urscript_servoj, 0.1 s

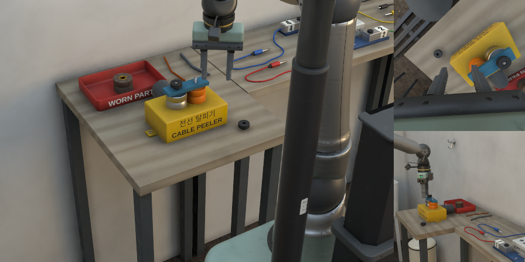R joints 32 -3 30 115 2 68 31, 409 -3 150, 1 0 -100, 55 84 1, 44. Torso joints 391. Camera -680 709 911, 70 -42 -58, -51 -86 1
servoj([0.5583, -0.0549, 0.5270, 2.0025, 0.0340, 1.1820, 0.5378])
rq_move(152)
set_torso([0.391])

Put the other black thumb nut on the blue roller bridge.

servoj([0.5636, -0.0855, 0.4514, 2.0712, 0.0415, 1.1461, 0.0072])
